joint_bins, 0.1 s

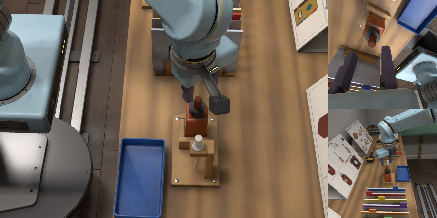R joints 7 23 -27 91 -13 81 172, 502 -223 172, 0 -1 -100, -79 -62 0, 42. Torso joints 394. Camera 478 -727 866, -2 56 -83, 100 3 0

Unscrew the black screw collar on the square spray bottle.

128 129 128 131 131 123 129 150 128
